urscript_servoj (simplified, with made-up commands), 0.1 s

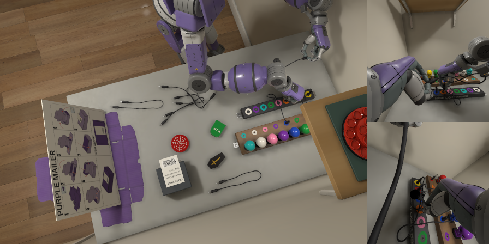R joints 41 22 -27 106 18 -73 10, 525 -121 66, 10 -6 -99, 93 35 7, 0, tips 15 38 125, 16 57 126, 7 45 63, -10 43 56. L joints 38 22 -18 111 60 -58 6, 489 14 169, 2 -65 -76, -84 40 -36, 0, tips 18 -35 107, 19 -55 108, 6 -46 62, -10 -43 56. Torso joints 468. Base. Camera 349 -693 1181, -12 20 -97, 83 56 1
right: servoj([0.7169, 0.3877, -0.4630, 1.8578, 0.3106, -1.2761, 0.1786])
right: rq_move(255)
right: set_thumb([0.015, 0.038, 0.125])
right: set_index([0.016, 0.057, 0.126])
right: set_middle([0.007, 0.045, 0.063])
right: set_ring([-0.010, 0.043, 0.056])
left: servoj([0.6598, 0.3799, -0.3159, 1.9323, 1.0510, -1.0053, 0.0978])
left: rq_move(255)
left: set_thumb([0.018, -0.035, 0.107])
left: set_index([0.019, -0.055, 0.108])
left: set_middle([0.006, -0.046, 0.062])
left: set_ring([-0.010, -0.043, 0.056])
set_torso([0.468])
set_base([0.000, 0.000, 0.0000])

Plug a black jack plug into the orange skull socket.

right: servoj([0.7303, 0.3557, -0.4848, 1.8431, 0.2799, -1.2832, 0.1919])
right: set_thumb([0.017, 0.056, 0.118])
right: set_index([0.019, 0.038, 0.119])
right: set_middle([0.006, 0.045, 0.063])
right: set_ring([-0.010, 0.042, 0.056])
left: set_thumb([0.019, -0.045, 0.102])
left: set_index([0.021, -0.045, 0.101])
left: set_ring([-0.010, -0.043, 0.057])
